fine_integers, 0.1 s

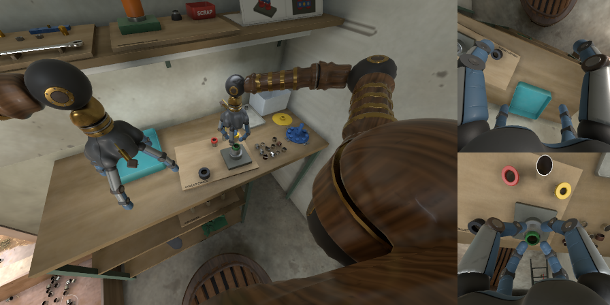R 624 -337 147, 0 0 -100, -64 -77 0, 47, tips 0 -33 179, 33 0 179, 0 34 179, -34 0 179. L 482 79 327, 2 -6 -100, -91 42 -4, 195, tips 0 110 179, 110 0 179, 0 -110 179, -110 0 179. Camera 104 -37 756, 56 -29 -77, -46 -89 0
62374,-33732,14742,-29553,10609,42,4739,0,-3326,17904,3349,8,17912,0,3372,17852,-3366,17,17865,48237,7896,32731,16806,-26360,937,19540,0,10978,17881,10986,0,17877,0,-10987,17877,-10986,-1,17877

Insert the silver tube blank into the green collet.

65783,-33822,15512,-30219,8523,68,4745,0,-3319,17905,3339,8,17917,0,3311,17846,-3335,37,17895,48335,7925,32693,16801,-26356,957,19540,0,10978,17881,10986,0,17877,0,-10987,17877,-10986,-1,17877
